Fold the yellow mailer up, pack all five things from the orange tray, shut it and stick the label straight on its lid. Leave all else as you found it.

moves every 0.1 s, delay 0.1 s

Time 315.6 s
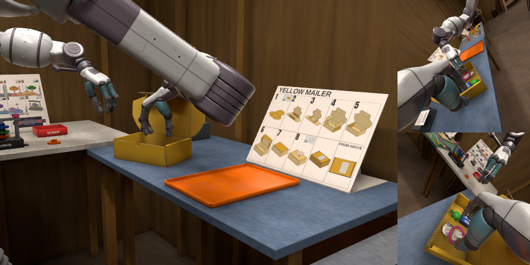C511 R460565584506599509415500553072t521512653i530604655m505604654e510520461 L406549615521598500417518552020t521462653i530422654m506422654e271478599

hold
R503489492504497499500t500504500i499496500m500497500 L504497504505504496500t500503500i500496500m500497500
R506478484508495498500t500508500i499493500m500493500 L507494509510507492500t500507500i500493500m500493500e499500499
R511473481511493497500t500511500i500490500m500490500 L508492510512508490500t500510500i500490500m500490500e499500499
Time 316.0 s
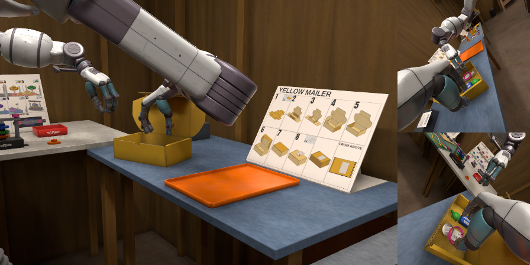C511 R461560581507599515413499550066t521515653i530601655m505601654e512519456 L408548618526596506421518558025t521465653i530419654m506419654e271478599

R514477482513491497500t500511500i500489500m500489500 L508492510512508490500i500493500m500493500
R521484487514490498500t500499500i500499500m501500500 L508495511512508490500t500504500
R528487492515490498500t500507499i500495499m500497499 L509495512512508490500
R531490494515490497500t500499500i500499500m500498500 L509494512512508490500
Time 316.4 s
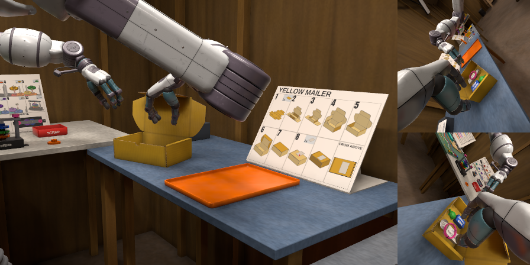C511 R468552577508594533408494539052t521522653i530593655m506594655e515515446 L412545622540590517430518569039t521472653i530412654m506412654e270480598

R531491494514490497500t500504500i500495500m500495500 L509494511512508490500
R531491494514491497500t500503500m500496500e504492476 L509493511512508490500
R532491495515491497500t501512498i500493499m500497499e503493478 L509495511512508490500
R532492497515490497500t500501500i500499500m500499500 L511500510512508490500
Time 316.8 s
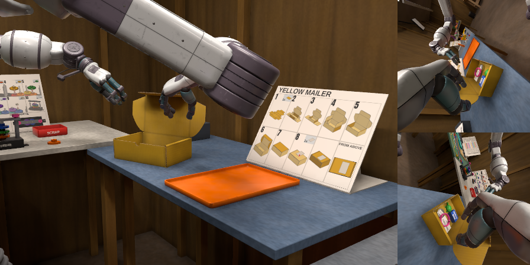C511 R483547575505582557403491521040t522528653i530588654m506589654e518511432 L417541628557577527443514581040t521472653i530412654m506412654e270484597

R531493501514490497500t500502500i500499500m500499500 L512506507512508491500
R530494508514491497500t499496501i500502501m500500501 L513509505512508490500e506515498
R528495514514491497500 L512510504511508491500
R520503519512492497500 L507508501507505494500
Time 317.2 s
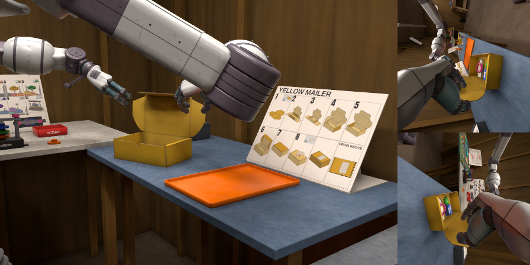C511 R495544577499570571401492507039t521528653i530588655m506588654e517513429 L422544630570565531454508588040t521472653i530412654m506412654e272489597

R513507521510494497500
R506506513 L500500500
R502502504502500499500
R499500500
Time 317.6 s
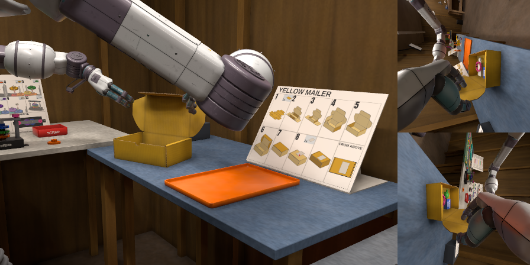C511 R500545584495561579400494498040t521528653i530588655m506589655e514518435 L424545631573561532456505590040t521472653i530412654m506412654e273492596

hold
hold
hold
R500500501
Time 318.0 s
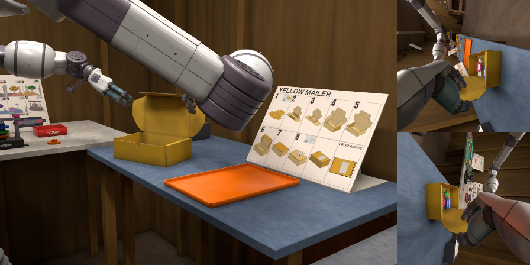C511 R499545584495561579400494499040t521528653i530588655m506589655e514518435 L424545631573561532456505590040t521472653i530412654m506412654e273492596

L500500501
hold
hold
hold
R499507509 L509506503
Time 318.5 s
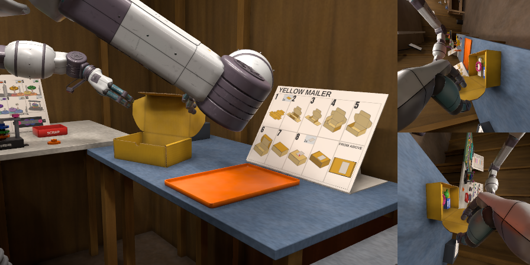C511 R499545584495561579400494499040t521528653i530588655m506589655e514518435 L424545631573561532456505590040t521472653i530412654m506412654e273492596

R498513518 L518512506
R497517522 L523517508
R497514521 L521515509
R495508512 L513508502
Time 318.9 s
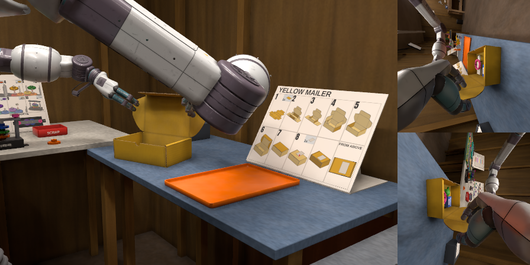C511 R498551592495561579400494498040t521528653i530588655m506589655e511522444 L431550634573561531456506590040t521472653i530412654m506412654e283498598

R493502502500502499500e500499500 L505501495501499500500
R492498496500508499500e503497486 L501498491501493501500e492490501
R491499495500515499500e503497479 L500499490501485502500e487483502
R490500495499518499500t500501500 L500499489501482502500e486478503
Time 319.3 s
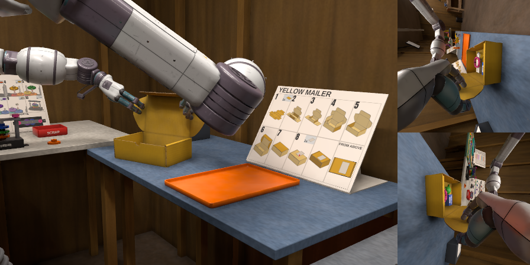C511 R496552593500561579400495504041t521527653i530588655m506589655e511522442 L434551633571561535453505588040t521473653i530412654m506412654e282496598

R489498496500517499500 L502499489501482501500t501499500e491473506
R491499498500514499500t501503500 L502499491501485500500e497476507
R493500499500511499500 L502499493501489500500e499486504
R494500500500510499500t501505500 L502500495500491501500t501496499m499500500e500498501
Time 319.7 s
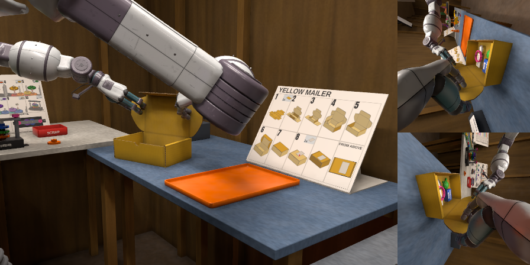C511 R493552592520562576404497528044t521524654i530588655m506589655e512520434 L434551629558562552432502573043t521475654i530412654m506412654e279486601

R493500501500510499500t501506499 L504500494500491501500t501495499e501513496
R492500501500511499500t501507499m500499500 L504500493500489501500t501494499
R491499501500512499500m500499500 L504499493501487501500t501493499
R488499500499511500500t501508499 L505499491501489500500t501492499
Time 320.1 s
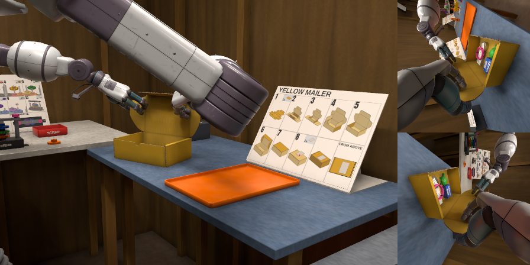C511 R492552591532562571409499542043t521524654i530588655m506588655e512521433 L434551627550563560422501563043t521476653i530412654m505412654e279490599

R486499499500508500500 L505498490501491500500t501492499m501500500e504533487
R491499500500505499500t500507499m500501500e494508501 L503498493501494500500t500493499e503523490
R496500500t500506499 Le501511495
hold
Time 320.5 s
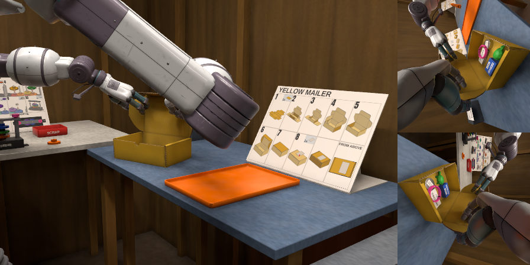C511 R488552591541562567415500553039t522529653i530588655m506588655e508526433 L436550624541562566415500553039t522471653i530412654m506412654e280503594

Lt500496500
Rt499503499 Lt500497500
Rt499502500 L500500500
R494500500t499501500 L502500495t499498500
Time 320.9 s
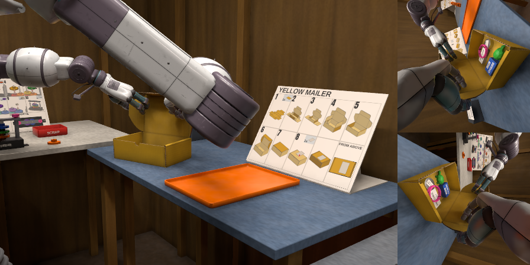C511 R488551591542562566415500553037t522531653i530588655m506589655e508526433 L436550624541562567415500552037t522470653i530412654m506412654e280503594

R485499499t499500500 L506499486t499499500
R479499500 L510499481
R478499502 L512500481t499499500
R480499504t500501500 L513500484
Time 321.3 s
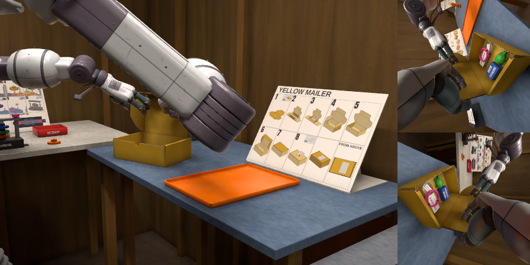C511 R481551591542562566415500553040t521528653i530588655m506589655e506528434 L438550618541562567415500552039t521471653i530412654m506412654e282506593

R483499505 L512500487
R485499505t501502500 L512499489t500498500
R486500505 L511500491
R490500505 L509500494t501497500
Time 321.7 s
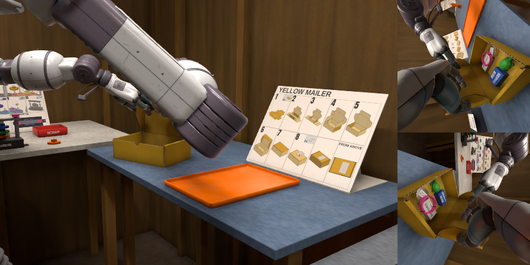C511 R474551593542562566415500553041t521527653i530588655m506588655e502533438 L444550613541562567415500552041t521473654i530412654m506412654e288511593

L504500497
hold
R496500501500500500500m500505501 Lm499494501
Rm500506501 Lt500496499m499493501
Rt500504499
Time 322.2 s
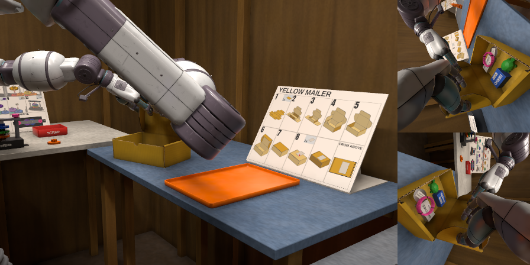C511 R473551594541562567415499553040t521527653i530588655m506585654e502533439 L445550612541562567415501552038t521473654i530412654m506415654e288511593

Rm500507500 Lm500492501
Rm500508500 Lm500492501
Rt500504499 Lt501497499m500491501
Rm500509501 Lt501497499
Lm500491500
R502500497m500509501 L496500501
R513500488t500503500m500509501 L485500508m500491500
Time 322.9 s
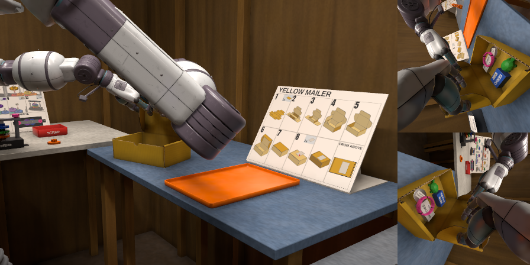C511 R474551594541562567415499553039t521528653i530588655m506587654e502533438 L444550613542562566415501553039t522472653i530412654m506413654e287511593

R522499480 L474499513m500496500
R527498475m500496500 L466498514m500504500
R523496473t500496501i500505500m500499500 L466497508t500505500i500495500m500501500
R514494474t500490501i500508500m500502500e509484472 L470495501t499511501i500491500m500497500
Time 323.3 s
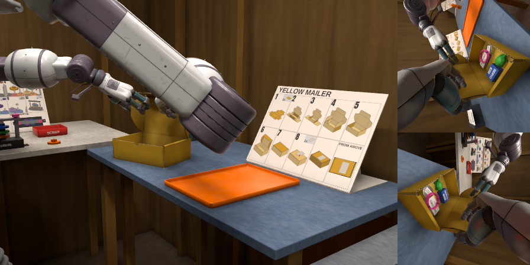C511 R483550585542562566415500553039t522531653i530588655m506593655e508525426 L433549618541562567415500552040t522470652i530412654m506407654e275504591

R509493475497501504500t500486501i500511500m500508500e508485477 L474493498495499501500t499514501i500489500m500492500
R509492476493502510500t500486500i500511500m500510500 L475491498488498502500t500514500i500489500m500490500
R511489479490502514500t500487500i500511500m500511500 L476488501483498503500t500512500i500489500m500489500
R513487481489503515500t500488499i500511499m500511499 L477487503481498503500t500512500i500489500m500489500
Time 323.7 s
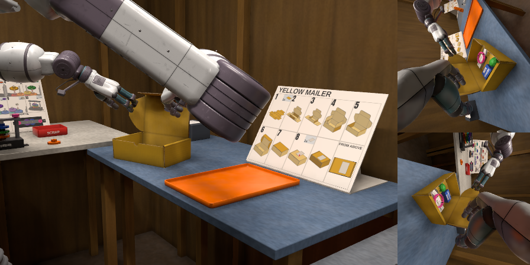C511 R486547575538568563416496554061t521518654i530599655m506599655e511519419 L422547617539567562414503551062t521483653i530401655m506400655e267497591

R515485487489503516500i500508500 L482485508481498503500t500508500
R516483496489503516500i500505500 L489483513481497503500
R518482506489503516500t500498500m500502500 L497483519481497503500
R518484514489503516500 L505484522481498503500
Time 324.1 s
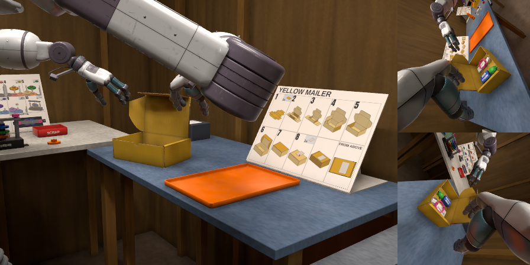C511 R492541569521585548421486560084t521506653i530611655m506610654e517510421 L414540619534585541412514545084t521494653i530390655m506390655e264484593

R517486519489503515500 L510485523481498503500
R516485520489503515500 L512485523481497503500
R515487521489503515500 L513487523481497503500e527500514
R513490523489503515500 L515490521482498503500
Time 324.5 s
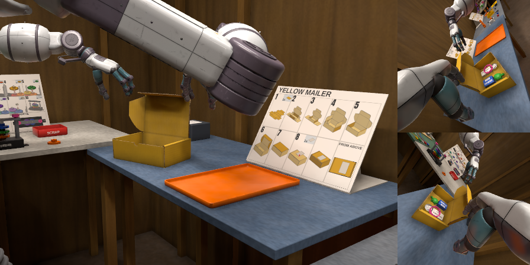C511 R498536575504594535427479565085t521505653i530611655m506611654e519510432 L417535627529594519410521538084t521494653i530390655m506390654e271484597

R509495525489503515500 L519494520482498503500
R507499527490503515500 L522499518482497503500
R505502528490503515500 L523503517482497503500
R504503528490503514500 L523503516482497502500
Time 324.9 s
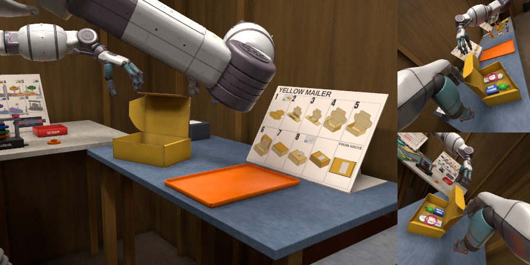C511 R501533585483597520435474572085t521505653i530611655m506611654e518511449 L425532634525597493408526528084t521494653i530390655m506390654e285487603

R502504527490503514500 L524504513483497502500
R499507526489503515500 L524507511483497503500e540506507
R495510522491503512500 L523510504486498503500e535506504
R488513517495502506500 L520513496492499502500e524508501
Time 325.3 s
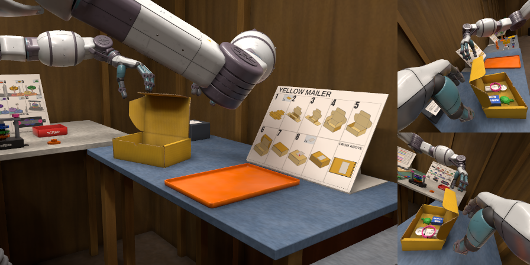C511 R501535597460591504446472579085t521505653i530611655m506611654e513511471 L436534639522591466405529516084t521494653i530390655m506390654e307491607

R483515511498501502500 L518516488497499500500e514509499
R480516508 L516516485499499500500
R484512506 L511512488
L506506495
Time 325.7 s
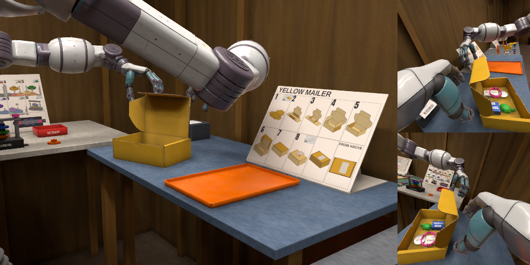C511 R495541602456590501448473581085t521505653i530611655m506611654e510514474 L443540635521590461405528514084t521494653i530390655m506390654e311494607

hold
R501499500
hold
hold
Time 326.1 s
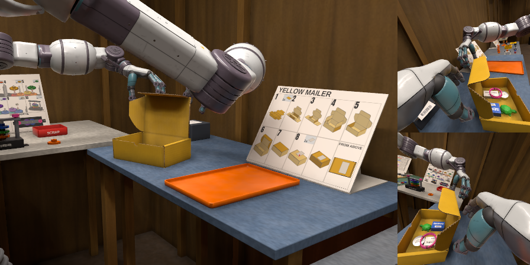C511 R493543602457590502448473581085t521505653i530611655m506611654e509515474 L444542634521590461405528513084t521494653i530390655m506390654e312495606

hold
hold
R500500500
L500500499
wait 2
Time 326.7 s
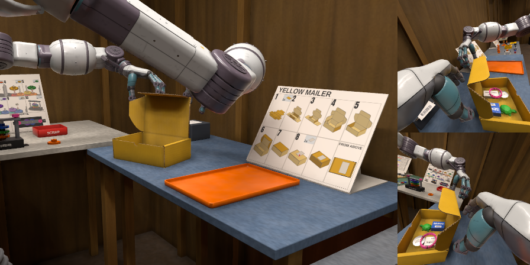C511 R493543602457590502448473581085t521505653i530611655m506611654e509515474 L444542634521590461405528513084t521494653i530390655m506390654e312495606

R498499495498503501500t500498500i500501500m500502500 L496500496499498501500t500501500i500499500m500499500
R496499490496506502500 L493499493497495503500
R495498487495507502500t500495500i500505500m500505500 L492499491496494504500t500504500i500496500m500496500
R495498488496506502500t500499500i500502500m500501500 L493499490496494503500t500501500i500499500m500499500
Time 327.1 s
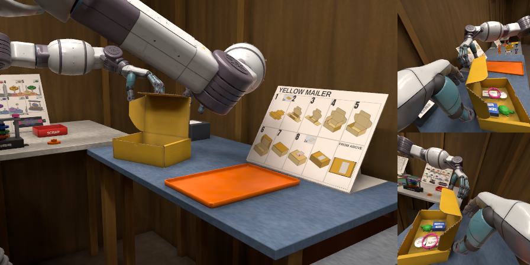C511 R491542600455589501453476585088t521504653i530611655m506612654e511516469 L442542632520589460404526508086t521496653i530389655m506389654e308494606

R495500493497505502500t500497500i500503500m500502500 L497500492497495501500t500503500i500496500m500496500
R494501499499504503500t500502500i500499500m500498500 L501501495498496500500t500499500i500501500m500501500
R495501501500504503500t500503500m500499500 L503501496498496499500t500495500i500503500m500502500
R495501501500504502500t500512501i500494501m500496500 L503502496498496499500t500498500i500501500m500501500
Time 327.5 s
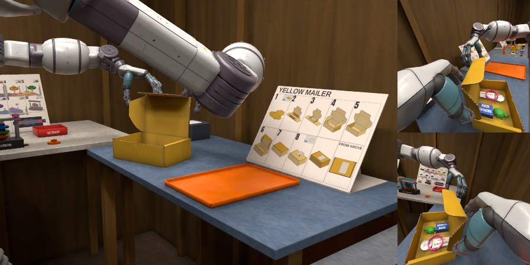C511 R489542597452588501460477589091t521502653i530614655m506614654e511517465 L442541628522588458403524500090t521497653i530387655m506386655e304495605

R495501501501504502500t500502500i500499500m500497500 L503500496498496498500t500496500i500503500m500504500
R496500501502504503500t500503500i500497500m500495500 L503499497498496498500t500495500i500504500m500502500
R497501501502504503500t500501499i500499499m500495500 L502501498498495498500t501483500i500512500m500506500
R497500502501504503500t500503500i500497500m500495500 L502501498498495497500t500498500i500501500m500502500
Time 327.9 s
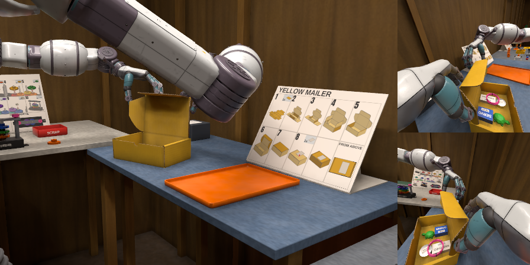C511 R487542598450586505465475590083t521508654i530611655m506610654e510519463 L443541627526586457404526494083t521493653i530390655m506390655e302496605

R497500502501505503500t500504500i500497500m500495500e500502492 L502501498498496497500t500498500i500502500m500504500
R497501501502505503500t500505500i500496500m500495500 L502501498498496497500t500498500i500503500m500501500
R498501501502505503500m500496500 L503500498498495497500t501484499i500512499m500505499e494500498
R497501501501505503500t501504500i500496500m500496500 L503501498498495498500t502478498i500515499m500506499
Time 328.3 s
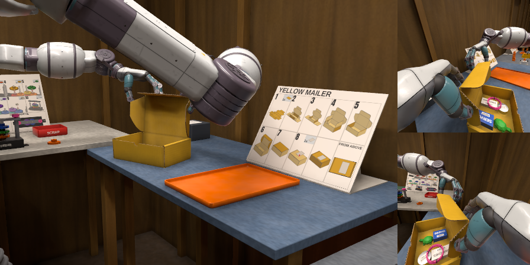C511 R486542599447584510473472592075t521511653i530607655m506604654e510520460 L444542626532584456405530487073t521488653i530395655m506393655e300498603

R497500501500505503500t501499500i500496500m500497500 L502500498498494499500t502478497i500514499m500507499
R497502500499506503500i500496500m500496500 L502502497497494500500t501486498
R497502500499506502500i500496500 L502501497497494500500t501485497i500512498m500510499
R497501501499506502500i500495500 L502501497497494500500t500493499i500508499m500508500
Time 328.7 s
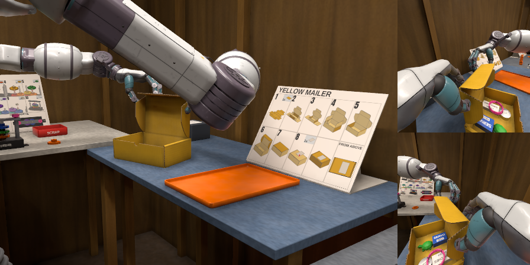C511 R485542599444582514481471594070t521511653i530602655m506600654e509522457 L445542626537582456407530478043t522469652i530410654m506400653e297497603

R498501501499504502500t500505500i500498500 Lt501498500i500505499
Rt501508500i500498500m500499500 Lt501501501i500503500
Rt501509500i500498500m500498500 Lt501502501i500501501
Rt501508500m500497500 Lt500502501m500500501
